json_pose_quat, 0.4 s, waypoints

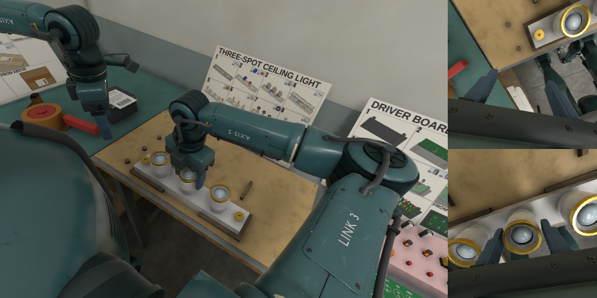R 354 -2 80, 1 0 -100, -11 -99 0, 60. L 314 219 171, 0 0 -100, -60 -80 0, 80. Base. Camera 87 -194 512, 66 28 -70, 49 -86 13
{"right": {"position": [0.354, -0.002, 0.080], "rotation": [0.002, -0.998, 0.058, -0.004], "gripper": 0.060}, "left": {"position": [0.314, 0.219, 0.171], "rotation": [0.001, -0.949, 0.317, -0.002], "gripper": 0.080}, "base": [0.000, 0.000, 0.000]}

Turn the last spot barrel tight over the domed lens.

{"right": {"position": [0.354, -0.001, 0.080], "rotation": [0.000, -0.925, -0.381, 0.000]}, "left": {"rotation": [0.002, -0.947, 0.320, -0.001]}, "base": [-0.001, 0.000, 0.000]}
